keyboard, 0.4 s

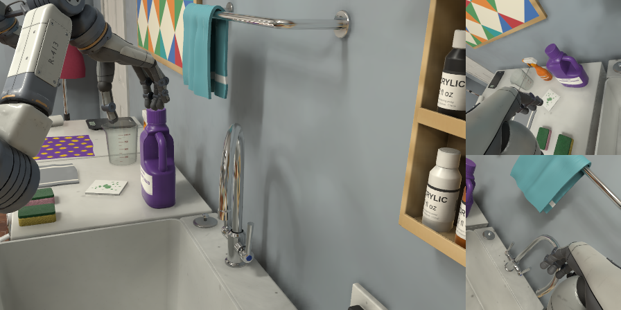R -168 191 824, 10 99 10, 66 -14 74, 64, tips 15 8 125, 21 87 126, 4 87 125, -12 87 122, -27 88 109. L -440 211 1114, 0 100 0, -40 0 -92, 96, tips 15 12 123, 21 -106 124, 4 -106 125, -13 -107 122, -28 -104 102. Camera 1463, 1 31 95, 100 -3 0

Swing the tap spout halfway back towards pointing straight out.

R> d41 f18 i5 e14 l4 x6 thumb 0 2 0 index 0 -4 0 middle 0 -3 -1
